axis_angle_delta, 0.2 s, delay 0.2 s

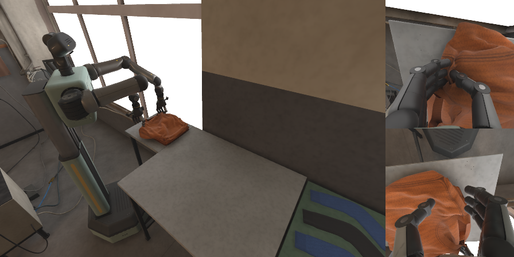R 373 129 99, 0 0 -100, -42 91 0, 59, tips 0 -39 145, 23 38 147, 0 38 147, -23 38 147. L 595 250 62, 1 0 -100, 49 -87 1, 1, tips 0 8 142, 23 -7 145, 0 -11 145, -23 -12 145. Base. Camera 294 -1173 924, 31 75 -59, 91 -41 -4

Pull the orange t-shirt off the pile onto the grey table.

right position: 0.2 0.3 -1.3; rotation: -0.02 0.02 1.00 5.7; gripper: 5.8; thumb: 0.0 0.1 0.0; index: 0.0 -0.1 0.0; middle: 0.0 -0.1 0.0; ring: 0.0 -0.1 0.0
left position: 0.0 0.0 0.0; gripper: 0.0; thumb: 0.0 -0.2 -0.1; index: 0.0 0.0 0.0; middle: 0.0 0.3 -0.1; ring: 0.0 0.1 0.0
base: 0.0 0.0 0.0
